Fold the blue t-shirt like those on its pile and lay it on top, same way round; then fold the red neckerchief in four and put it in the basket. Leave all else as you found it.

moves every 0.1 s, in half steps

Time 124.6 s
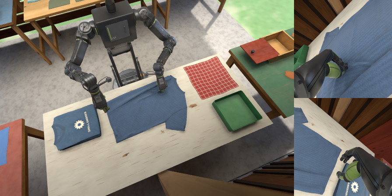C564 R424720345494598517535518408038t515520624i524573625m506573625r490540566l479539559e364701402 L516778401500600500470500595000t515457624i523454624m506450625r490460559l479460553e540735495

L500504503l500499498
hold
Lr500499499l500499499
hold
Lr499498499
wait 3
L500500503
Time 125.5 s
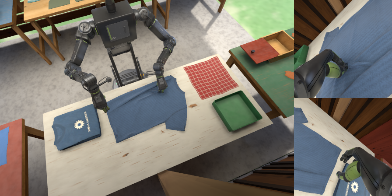C564 R424720345494598517535518408038t515520624i524573625m506573625r490540566l479539559e364701402 L516778401500600500470500595000t515457624i523454624m506450625r490457556l478458551e540735495

L500494500500498500500
L502488499
L502482499
L502480499
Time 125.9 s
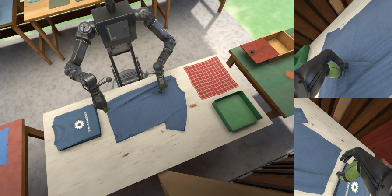C564 R424720345494598517535518408038t515520624i524573625m506573625r490540566l479539559e364701402 L517775401500600500469500595000t515457623i523454624m506450625r490457556l478458551e540735495

L503482497499498498500
L503484497
L502488499500498500500
L500492500
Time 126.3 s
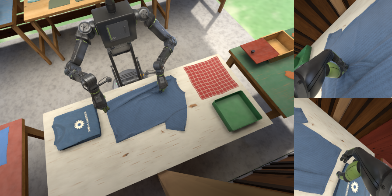C564 R424720345494598517535518408038t515520624i524573625m506573625r490540566l479539559e364701402 L517772400500600500467500595000t515457623i523454624m506450625r490457556l478458551e541734494

hold
L498500501
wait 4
L503498497
L505496490
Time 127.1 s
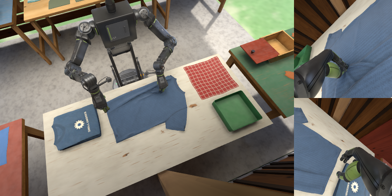C564 R424720345494598517535518408038t515520624i524573625m506573625r490540566l479539559e364701402 L517772400500600500467500595000t515457623i523454624m506450625r490457556l478458551e541734493

L507494486498498501500
L508494485
L510492484500498500500
L510492484
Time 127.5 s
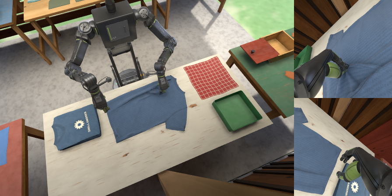C564 R424720345494598517535518408038t515520624i524573625m506573625r490540566l479539559e364701402 L519770396500600500466500594000t515457623i523454624m506450625r490457556l478458551e540733490

L510492484500498500500
L510494487
L508494488499498498500
L507494489
